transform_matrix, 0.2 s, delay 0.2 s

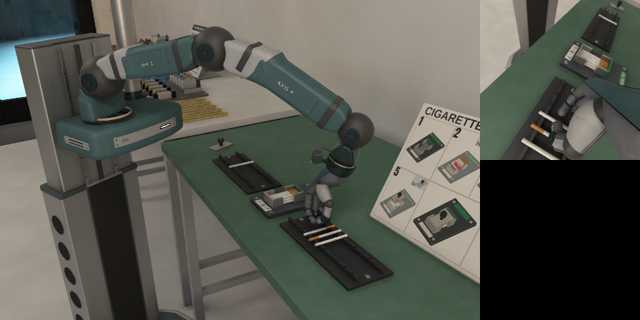R 626 123 37, 21 -43 -88, -82 41 -39, 4, tips 17 33 107, 18 62 108, 6 43 74. Base. Camera 1107 -672 590, -61 69 -38, 76 64 -6
matrix: -0.530 -0.823 0.206 0.626 -0.805 0.412 -0.428 0.123 0.267 -0.392 -0.880 0.037; gripper: 0.004; thumb: 0.017 0.033 0.107; index: 0.018 0.062 0.108; middle: 0.006 0.043 0.074
base: 0.000 0.000 0.000

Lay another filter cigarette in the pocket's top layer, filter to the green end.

matrix: -0.530 -0.823 0.206 0.627 -0.805 0.412 -0.427 0.122 0.267 -0.392 -0.880 0.025; thumb: 0.017 0.034 0.107; middle: 0.006 0.044 0.074
